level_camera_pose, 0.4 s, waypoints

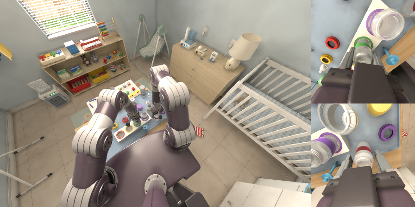R 8 847 403, 0 100 -1, 88 0 48, 70. L -168 836 342, 0 100 1, 85 1 -52, 52. Base. Camera 936, 0 85 53, 100 0 0
R502712351500600499588500548070 L458709336500600501585501448052 B500500500

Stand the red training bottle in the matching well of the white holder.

R502712351500600499588500548050 L458709336500600501585501448050
